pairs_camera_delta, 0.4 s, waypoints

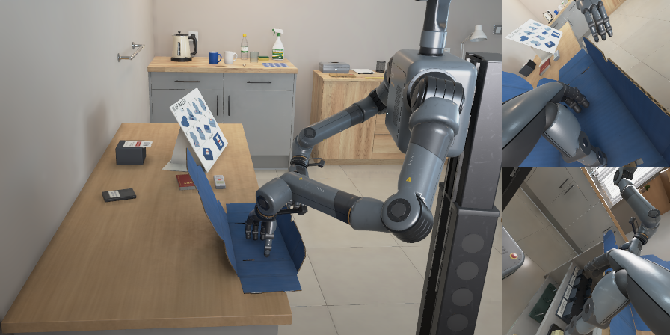R 153 129 1761, -28 95 14, 8 17 -98, 95, tips 17 -9 123, 29 102 125, 6 103 124, -18 103 121. L 33 219 1475, -9 94 33, 20 35 -92, 80, tips 18 3 123, 28 -92 124, 6 -94 125, -17 -94 121. Base. Camera 1519, 3 -94 -34

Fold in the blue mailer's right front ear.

R: position x=-52 y=+0 z=-14 rotation rx=+0.1 ry=+0.1 rz=-0.2 grip=+1 thumb thumb_x=+0 thumb_y=+0 thumb_z=+1 index index_x=+0 index_y=+0 index_z=+0 middle middle_x=+0 middle_y=+0 middle_z=+0 ring ring_x=+0 ring_y=+0 ring_z=+0 | L: position x=+0 y=+15 z=+2 rotation rx=-0.2 ry=+0.3 rz=-0.4 grip=-3 thumb thumb_x=-1 thumb_y=-4 thumb_z=+1 index index_x=+0 index_y=-1 index_z=+0 middle middle_x=+0 middle_y=+1 middle_z=+0 ring ring_x=+0 ring_y=+0 ring_z=+0 | base forward=+0 left=+0 turn_left=+0.0
